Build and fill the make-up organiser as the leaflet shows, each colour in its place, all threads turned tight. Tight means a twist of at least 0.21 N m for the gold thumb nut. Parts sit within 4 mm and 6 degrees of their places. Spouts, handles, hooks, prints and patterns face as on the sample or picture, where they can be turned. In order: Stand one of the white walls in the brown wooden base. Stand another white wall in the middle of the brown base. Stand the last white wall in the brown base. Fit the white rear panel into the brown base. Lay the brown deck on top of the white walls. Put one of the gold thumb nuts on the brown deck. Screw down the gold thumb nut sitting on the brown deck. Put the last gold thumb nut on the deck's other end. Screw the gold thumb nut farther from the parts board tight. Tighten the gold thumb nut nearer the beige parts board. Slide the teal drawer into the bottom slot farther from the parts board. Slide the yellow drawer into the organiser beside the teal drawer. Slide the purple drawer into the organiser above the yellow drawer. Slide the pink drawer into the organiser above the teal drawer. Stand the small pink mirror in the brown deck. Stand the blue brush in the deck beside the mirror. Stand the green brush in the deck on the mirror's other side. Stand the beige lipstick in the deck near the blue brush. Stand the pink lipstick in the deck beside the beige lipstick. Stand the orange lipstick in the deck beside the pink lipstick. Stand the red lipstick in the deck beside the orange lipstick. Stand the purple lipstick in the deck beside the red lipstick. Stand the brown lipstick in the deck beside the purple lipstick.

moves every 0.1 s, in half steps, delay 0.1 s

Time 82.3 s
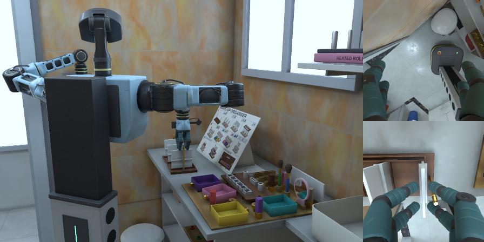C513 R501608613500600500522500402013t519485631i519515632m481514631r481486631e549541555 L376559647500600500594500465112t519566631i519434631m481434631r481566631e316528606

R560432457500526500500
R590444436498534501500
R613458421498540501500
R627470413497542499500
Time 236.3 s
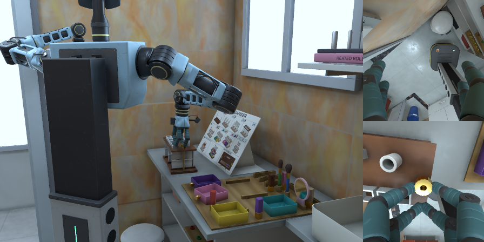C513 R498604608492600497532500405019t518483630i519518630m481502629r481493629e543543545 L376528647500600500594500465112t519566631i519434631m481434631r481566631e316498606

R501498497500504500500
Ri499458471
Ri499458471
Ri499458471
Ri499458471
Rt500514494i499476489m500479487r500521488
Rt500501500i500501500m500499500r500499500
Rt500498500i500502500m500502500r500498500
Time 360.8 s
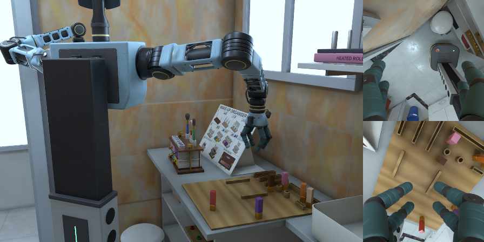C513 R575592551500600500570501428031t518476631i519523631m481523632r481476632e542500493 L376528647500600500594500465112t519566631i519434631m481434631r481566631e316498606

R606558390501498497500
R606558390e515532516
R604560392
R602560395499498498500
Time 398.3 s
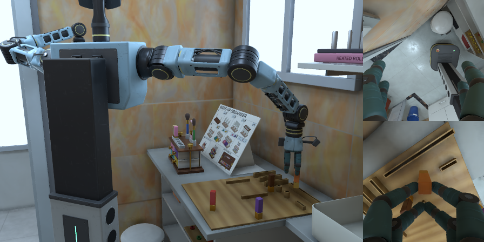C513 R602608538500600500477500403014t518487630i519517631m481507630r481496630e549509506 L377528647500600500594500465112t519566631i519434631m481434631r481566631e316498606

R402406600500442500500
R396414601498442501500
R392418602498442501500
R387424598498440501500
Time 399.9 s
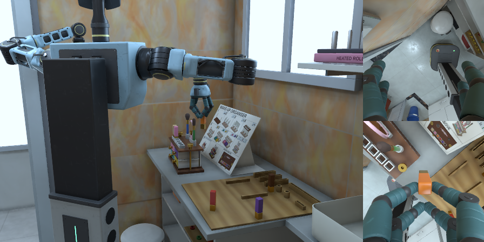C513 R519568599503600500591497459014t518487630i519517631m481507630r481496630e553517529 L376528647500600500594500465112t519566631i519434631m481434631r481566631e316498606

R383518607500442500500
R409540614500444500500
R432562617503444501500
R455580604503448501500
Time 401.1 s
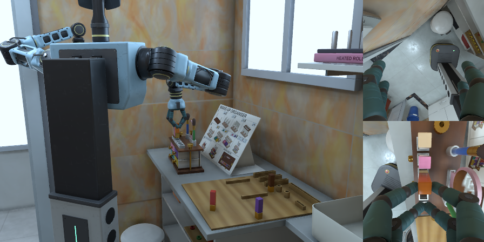C513 R495588634504600502597496522014t518487631i519517631m481507630r481496630e537531570 L376528647500600500594500465112t519566631i519434631m481434631r481566631e316498606

hold
hold
R502498496
R504498495
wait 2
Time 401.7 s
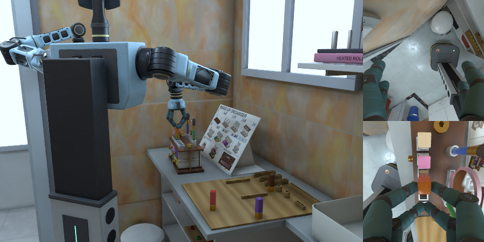C513 R495588633503600502597496522014t518486631i519516631m481507630r481496630e537531570 L376528647500600500594500465112t519566631i519434631m481434631r481566631e316498606

hold
hold
R502504499499500503500
R502508499499498506500
R502512499
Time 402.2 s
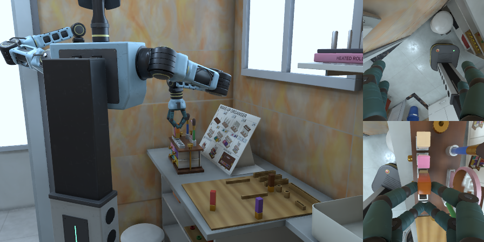C513 R495588633503600502597497522014t518486631i519516631m481507630r481496630e537531569 L376528647500600500594500465112t519566631i519434631m481434631r481566631e316498606

R502512496500500504500
R502512496
R501512497
R501512497
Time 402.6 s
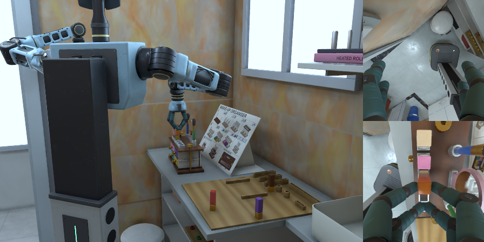C513 R495591633500600502597499523014t518486631i519516631m481507630r481496630e537532569 L376528647500600500594500465112t519566631i519434631m481434631r481566631e316498606

R501512497
R501512497
R501512497
R501510497
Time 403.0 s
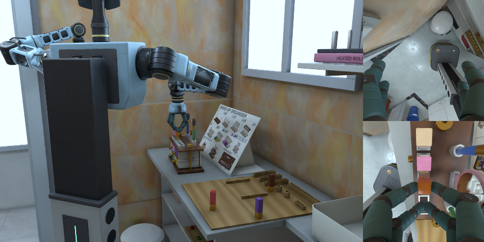C513 R495593634500600502597499523014t518486631i519516631m481507630r481496630e537533569 L376528647500600500594500465112t519566631i519434631m481434631r481566631e316498606

R501510497
hold
R501504497
hold
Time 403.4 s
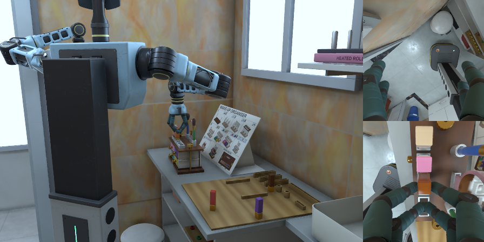C513 R495594633500600502597499523014t518486631i519516631m481507630r481496630e537534568 L376528647500600500594500465112t519566631i519434631m481434631r481566631e316498606

hold
Rt500504498i500493497m500494497r500507497
Rt500501500i500499500m500499500r500501500
Rt500498500i500502500m500502500r500498500
Rt500496500i500504500m500504500r500496500
Rt500491500i500508500m500512500r500487500
Rt500492500i500508500r500486500
Rt500497500i500503500m500509500r500488500
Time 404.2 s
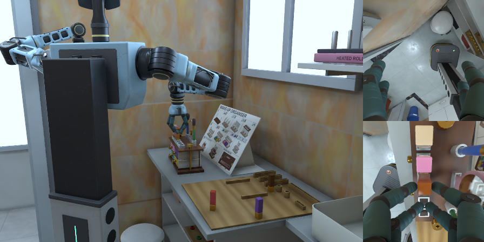C513 R495595633500600502597499523023t518482631i519521631m481512631r481491631e537534568 L376528647500600500594500465112t519566631i519434631m481434631r481566631e316498606

Ri500498500
R501492497
R501480497r500498500
R502458496m500501500
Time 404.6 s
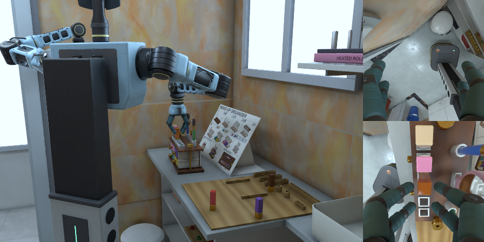C513 R495595633500600502597499523028t518478631i519523631m481521631r481479631e537534568 L376528647500600500594500465112t519566631i519434631m481434631r481566631e316498606

R503432493
R504416483
R505416466
R509438442
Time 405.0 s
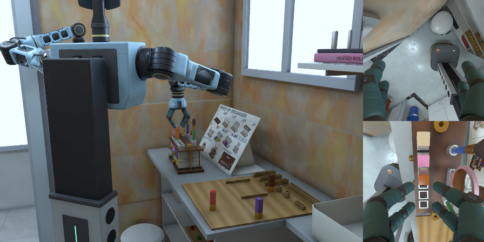C513 R495585633500600502597499523027t518479631i519522631m481521631r481478631e539530568 L376528647500600500594500465112t519566631i519434631m481434631r481566631e316498606

R516470417
R520508393497506499500
R525542375492516498500
R530564365487526499500
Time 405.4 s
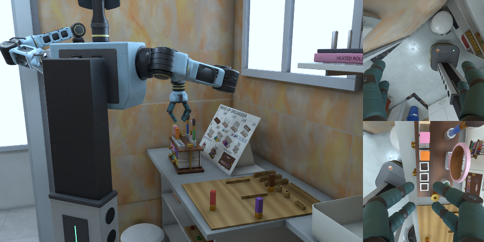C513 R497578621501600502598499522027t518479631i519522631m481521631r481478631e545527560 L376529647500600500594500465112t519566631i519434631m481434631r481566631e316498606

R537574361486532500500
R545576362486534500500
R556574365484534501500
R570572371484532501500
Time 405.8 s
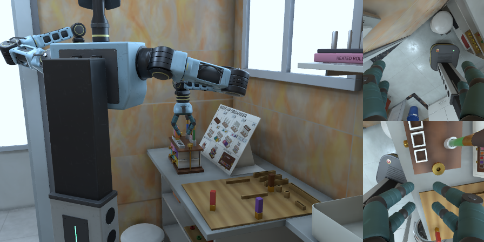C513 R503590598501600496600499506027t518479631i519522631m481521631r481478631e550528541 L376528647500600500594500465112t519566631i519434631m481434631r481566631e316498606

R580568376485532502500
R587562379487532501500
R586556377487534501500
R579550370487532501500
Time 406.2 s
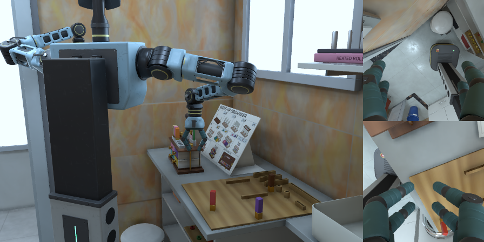C513 R516602577498599487599500486027t518479631i519522631m481521631r481478631e552521521 L376528647500600500594500465112t519566631i519434631m481434631r481566631e316498606

R565542360489528502500
R548532351491520501500
R529524344
R512516339e463420434
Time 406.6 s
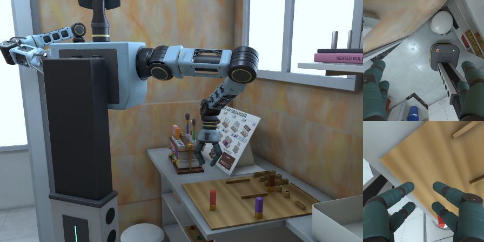C513 R527610554494598482595500470027t518479631i519522631m481521631r481478631e550509506 L376528647500600500594500465112t519566631i519434631m481434631r481566631e316498606

R499510337e458422441
R489506344e459424450
R486506358e465438468
R487508383e476456480
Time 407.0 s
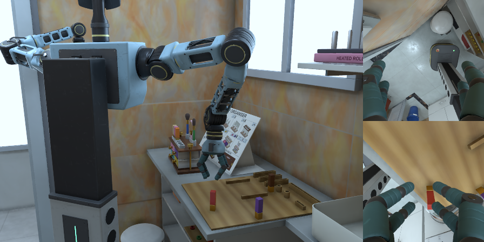C513 R528612526494598481595500468027t518479631i519522631m481521631r481478631e543495496 L376528647500600500594500465112t519566631i519434631m481434631r481566631e316498606

R493510417
R496510448
hold
hold
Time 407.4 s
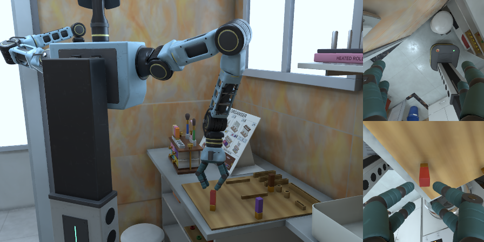C513 R526614510494598481595500468027t518479631i519522631m481521631r481478631e540489493 L376528647500600500594500465112t519566631i519434631m481434631r481566631e316498606

hold
hold
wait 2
R497500499
hold
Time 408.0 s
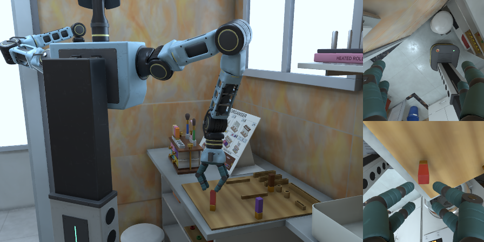C513 R526614509494598480595500468027t518479631i519522631m481521631r481478631e540489493 L376528647500600500594500465112t519566631i519434631m481434631r481566631e316498606

hold
hold
R500512500500498500500
R503524501
R503530501501496502500
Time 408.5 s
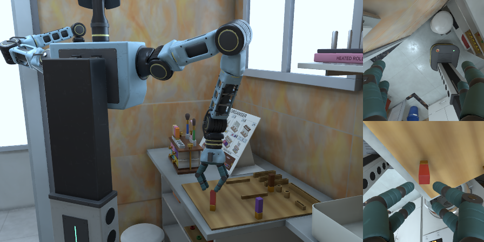C513 R526614509494598480595500468027t518479631i519522631m481521631r481478631e540490493 L376528647500600500594500465112t519566631i519434631m481434631r481566631e316498606

R502530499
R502524499500498500500
R499518498
R499510498
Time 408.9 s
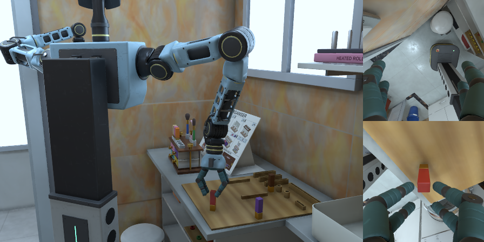C513 R527620509493598481595500470027t518479631i519522631m481521631r481478631e542495495 L376528647500600500594500465112t519566631i519434631m481434631r481566631e316498606

hold
hold
hold
Rt500505500i500496500m500496500r500505500
hold
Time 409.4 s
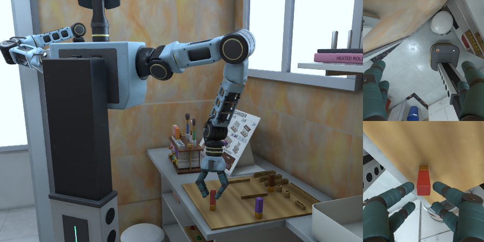C513 R527621509494598480595500470027t518479631i519522631m481521631r481478631e543496496 L376528647500600500594500465112t519566631i519434631m481434631r481566631e316498606

Rt500505500i500496500m500496500
Rt500505500i500496500m500496500r500505500
Rt500505500i500496500m500496500r500504500
Rt500499500i500501500m500496500r500504500
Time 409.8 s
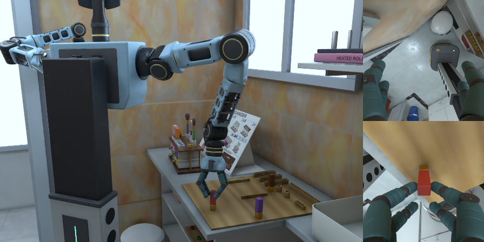C513 R527621509494598480595500470017t518485631i519518631m481517631r481484631e543496496 L376528647500600500594500465112t519566631i519434631m481434631r481566631e316498606

Rt500499500m500496500r500504500
Rm500496500r500504500
Rm500496500r500504500
Rm500496500r500504500
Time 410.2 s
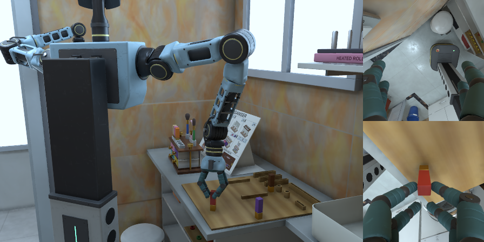C513 R527621509494598480595500470019t518484631i519519631m481512631r481489631e543496496 L376528647500600500594500465112t519566631i519434631m481434631r481566631e316498606

Rm500496500r500504500
Rm500496500r500505500
Rm500496500
Rt500501500m500498500r500501500
Rt500505499i500494499m500495498r500505498
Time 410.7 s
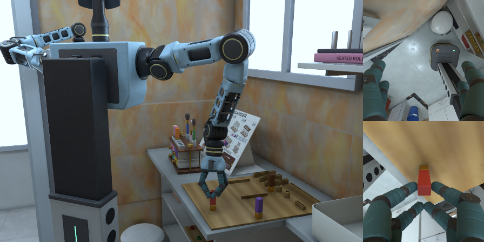C513 R527621509494598480595500470019t518484631i519519631m481508631r481493631e543496496 L376528647500600500594500465112t519566631i519434631m481434631r481566631e316498606

Rt500505500i500496500m500497500r500503500
Rt500501500i500499500m500499500r500501500
Rt500503498i500495498m500494497r500506497
Rt500506497i500489496m500489495r500511495
Rt500508496i500486495m500487493r500513493
Ri500487495
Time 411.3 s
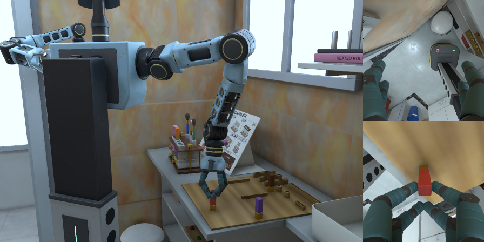C513 R527621509494598480595500470015t518486631i519518631m481506631r481494631e543496496 L376528647500600500594500465112t519566631i519434631m481434631r481566631e316498606

Rt500508497m500487494r500513493
hold
hold
R499490498
R499480503
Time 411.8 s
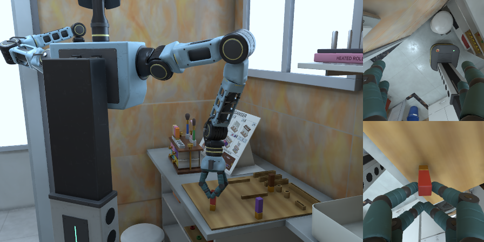C513 R527621509494598480595500470014t518487630i519517631m481506631r481495631e543496496 L376528647500600500594500465112t519566631i519434631m481434631r481566631e316498606

R504472521
R509472544
R517476579
R525480610
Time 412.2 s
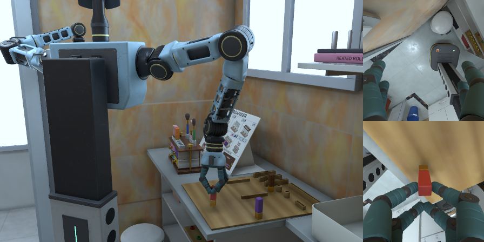C513 R527617513494598480595500470014t518487630i519517631m481506631r481495631e542493495 L376528647500600500594500465112t519566631i519434631m481434631r481566631e316498606

R524476632500498500500
R522468643500494500500
R510452643502488499500
R501438639502484499500
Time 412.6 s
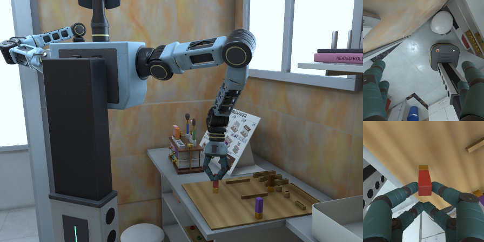C513 R532613533494598480596500471014t518487630i519517631m481506631r481495631e545499499 L376528647500600500594500465112t519566631i519434631m481434631r481566631e316498606

R488422631502482499500
R479412624502480499500
R468410622502480499500
R458414621501480497500
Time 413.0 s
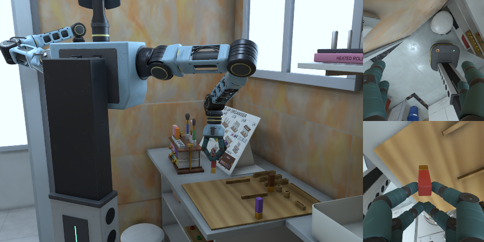C513 R531601556497598480598499481014t518487630i519517631m481506631r481495631e549506505 L376528647500600500594500465112t519566631i519434631m481434631r481566631e316498606

R449420622501480497500
R443426623501480497500e516566618
R440434626500480500500
R434440627500480500500
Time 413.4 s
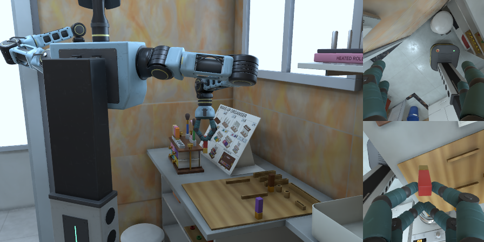C513 R524587577500598480600498493014t518487630i519517631m481506631r481495631e553517520 L376528647500600500594500465112t519566631i519434631m481434631r481566631e316498606

R428444626501480497500
R424450626501480497500
R421460626502480499500e454508652
R423474625502480499500e445480646
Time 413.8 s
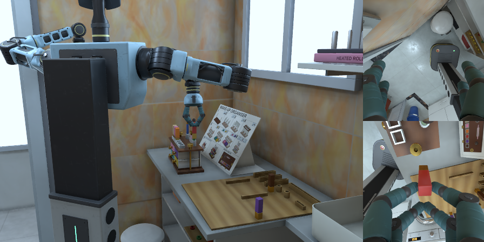C513 R512577600503598479600498504014t518487630i519517631m481506631r481495631e550525545 L376528647500600500594500465112t519566631i519434631m481434631r481566631e316498606

R430496613503480498500e443476623
R441520597503482498500e441488601
R456550573503486498500
R472568549504488500500
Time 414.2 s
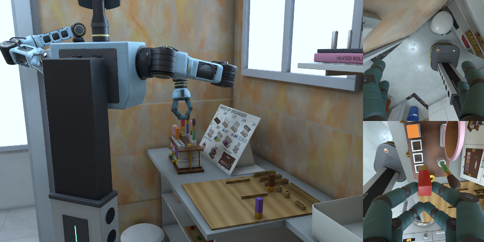C513 R500575620506598479599497516014t518487630i519517631m481506631r481495631e541523568 L376529647500600500594500465112t519566631i519434631m481434631r481566631e316498606

R486566526503490501500
R496554509503492501500
R500534500
hold
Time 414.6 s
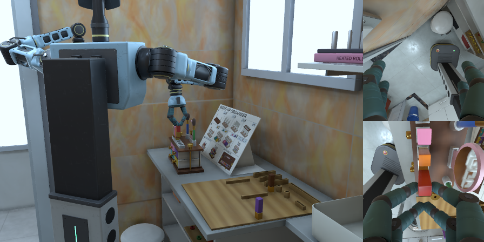C513 R496585627508598480597497522014t518487630i519517631m481506631r481495631e535526574 L376528647500600500594500465112t519566631i519434631m481434631r481566631e316498606

hold
hold
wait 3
R504500495
hold
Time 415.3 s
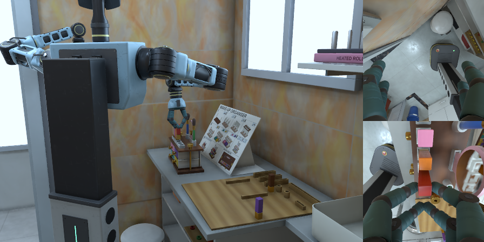C513 R496587627508598481597496523014t518487630i519517631m481506631r481495631e535527574 L376528647500600500594500465112t519566631i519434631m481434631r481566631e316498606

Rt500507498i500487495
R502498496
hold
hold
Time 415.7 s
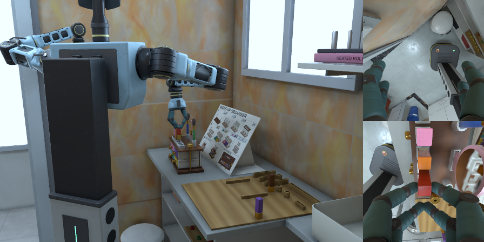C513 R496588627508598481597496523014t518486631i519517631m481506631r481495631e535527574 L376528647500600500594500465112t519566631i519434631m481434631r481566631e316498606

R501502497
R502506496501500502500
R502510496
R502512496
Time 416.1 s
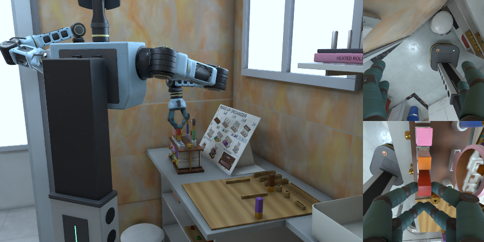C513 R497588627508598481597497523014t518486631i519517631m481506631r481495631e535527574 L376528647500600500594500465112t519566631i519434631m481434631r481566631e316498606

R501512497
R501512497
R501510497
R501510497
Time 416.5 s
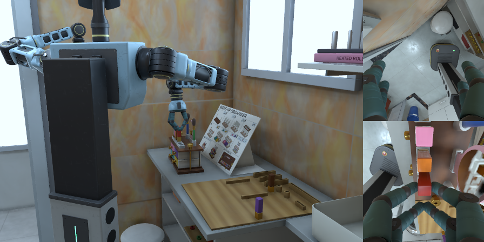C513 R497590626507598481597497523014t518486631i519517631m481506631r481495631e535528573 L376528647500600500594500465112t519566631i519434631m481434631r481566631e316498606

R501510497
R501512497
R502512499
R502512499
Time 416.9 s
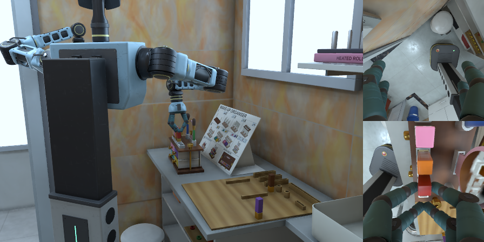C513 R497592626507598481597497523014t518486631i519517631m481506631r481495631e535529573 L376528647500600500594500465112t519566631i519434631m481434631r481566631e316498606

R501510497
hold
hold
hold
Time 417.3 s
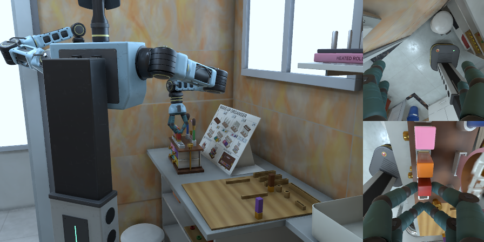C513 R496594627507598481597497523014t518487631i519517630m481506631r481495631e535529573 L376528647500600500594500465112t519566631i519434631m481434631r481566631e316498606

Rt500505498i500490496m500490495r500510495
Rt500502500i500497499m500497499r500503499
Rt500499500i500501500m500501500r500499500
Rt500497500i500503500m500503500r500497500
Rt500495500i500505500m500505500r500495500
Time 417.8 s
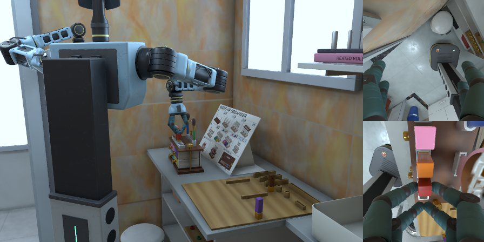C513 R496594627507598481597497523017t518485631i519518631m481508631r481493631e535529573 L376528647500600500594500465112t519566631i519434631m481434631r481566631e316498606

Rt500490500i500509500m500513500r500486500
Rt500495500i500506500
R501498497i500501500r500490500
R501496497i500497500m500505500
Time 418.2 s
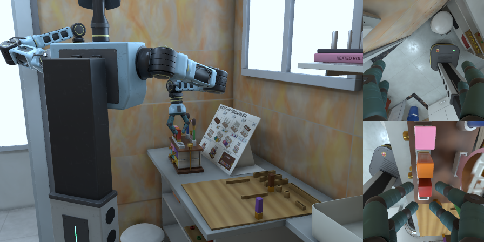C513 R497594626507598481597497523032t518478631i519525631m481518631r481482631e535529573 L376528647500600500594500465112t519566631i519434631m481434631r481566631e316498606

R501486497
R502472499
R503452498501514502500
R504436495501532502500
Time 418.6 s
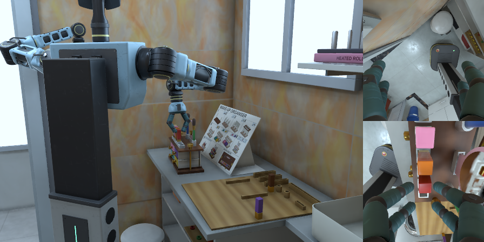C513 R497591627507598481597497523028t518478631i519522631m481522631r481479631e535529573 L376528647500600500594500465112t519566631i519434631m481434631r481566631e316498606

R508424490501556502500
R515418483501574502500
R527422471503586501500
R536430460502590499500
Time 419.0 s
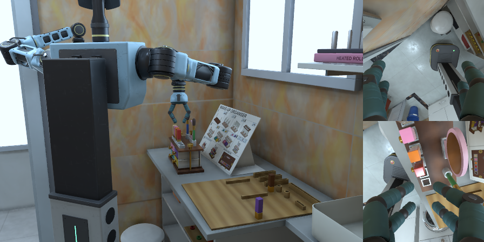C513 R498579625500598482599498490028t518478631i519522631m481522631r481479631e538525571 L376529647500600500594500465112t519566631i519434631m481434631r481566631e316498606

R547448447502592499500
R555464437500592500500
R560484431500592500500
R564498429500592500500
